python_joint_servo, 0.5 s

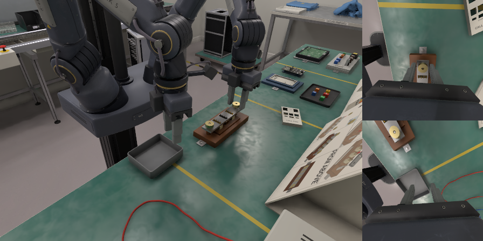R joints -20 23 -11 105 -18 57 134, 434 -174 114, 0 0 -100, 92 -40 0, 42. L joints -13 32 4 106 -28 52 -59, 437 121 63, 0 0 -100, 100 -7 0, 35. Torso joints 496. Base. Camera 741 -479 461, -55 60 -59, 74 68 0
right.servo_j([-0.350, 0.402, -0.195, 1.826, -0.322, 1.002, 2.339])
right.gripper.move(0.042)
left.servo_j([-0.224, 0.559, 0.067, 1.844, -0.483, 0.902, -1.027])
left.gripper.move(0.035)
torso.move(0.496)
base.move(0.000, 0.000, 0.000)

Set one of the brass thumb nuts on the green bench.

left.servo_j([-0.036, 0.579, 0.314, 1.844, -0.631, 0.962, -2.012])
